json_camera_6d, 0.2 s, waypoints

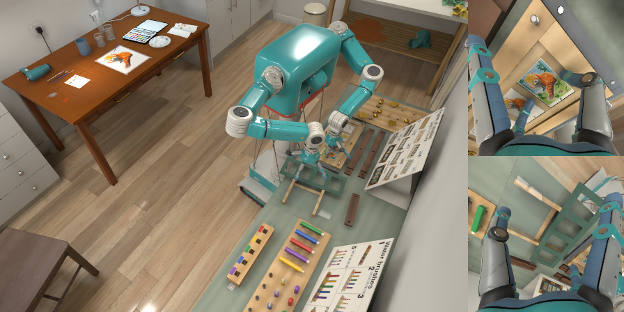R 311 53 1355, 3 64 76, 68 -57 45, 126, tips 0 -72 123, 94 0 110, 0 73 123, -94 0 111. L 483 -23 1584, 6 65 76, -56 65 -51, 60, tips 0 36 123, 97 0 108, 0 -38 123, -94 0 111. Base. Camera 1246, -4 -64 -77
{"right": {"position": [0.311, 0.053, 1.355], "rotation": [-0.731, -0.507, 0.457, 0.682, -0.573, 0.455], "gripper": 0.126, "thumb": [0.000, -0.072, 0.123], "index": [0.094, 0.000, 0.110], "middle": [0.000, 0.073, 0.123], "ring": [-0.094, 0.000, 0.111]}, "left": {"position": [0.483, -0.023, 1.584], "rotation": [0.827, 0.391, -0.404, -0.559, 0.650, -0.514], "gripper": 0.060, "thumb": [0.000, 0.036, 0.123], "index": [0.097, 0.000, 0.108], "middle": [0.000, -0.038, 0.123], "ring": [-0.094, 0.000, 0.111]}, "base": [0.000, 0.000, 0.000]}

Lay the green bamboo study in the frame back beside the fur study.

{"right": {"position": [0.311, 0.053, 1.355], "rotation": [-0.731, -0.508, 0.457, 0.682, -0.573, 0.455], "gripper": 0.126, "thumb": [0.000, -0.072, 0.123], "index": [0.096, 0.000, 0.109], "middle": [0.000, 0.072, 0.123], "ring": [-0.096, 0.000, 0.108]}, "left": {"position": [0.483, -0.022, 1.584], "rotation": [0.827, 0.391, -0.405, -0.559, 0.649, -0.516], "gripper": 0.060, "thumb": [0.000, 0.036, 0.123], "index": [0.097, 0.000, 0.108], "middle": [0.000, -0.038, 0.124], "ring": [-0.097, 0.000, 0.107]}, "base": [0.000, 0.000, 0.000]}
